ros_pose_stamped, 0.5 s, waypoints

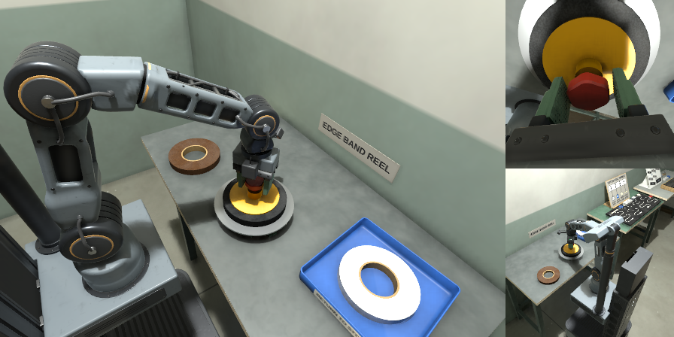R 420 -78 930, 0 0 -100, 58 -81 0, 55. Base. Camera 136 -482 1421, 42 62 -67, 84 -55 2
pose: {position: {x: 0.4196, y: -0.0778, z: 0.9300}, orientation: {x: -0.953, y: -0.304, z: 0.000, w: 0.001}}
gripper: {position: 0.0547}
base: {forward: 0.0000, left: 0.0000, turn_left: 0.000}

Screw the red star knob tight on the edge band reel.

pose: {position: {x: 0.4197, y: -0.0777, z: 0.9299}, orientation: {x: -0.672, y: -0.740, z: 0.000, w: 0.000}}
base: {forward: 0.0005, left: 0.0000, turn_left: 0.000}
